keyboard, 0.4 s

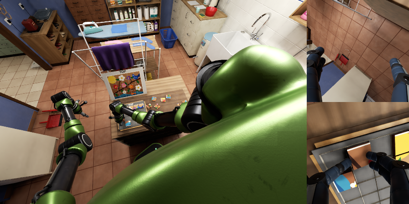R -293 935 315, -6 98 17, -8 -17 98, 31, tips 0 -21 144, 12 24 145, -12 30 146. L -590 774 358, -28 88 38, 53 48 -70, 126, tips 0 75 145, 12 -74 147, -12 -74 147. Base. Head -37 61. Camera 987, 0 88 48, 100 0 0

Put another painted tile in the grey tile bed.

R> s1 x21 thumb 0 3 -1 index 0 -3 0 middle 0 -4 0
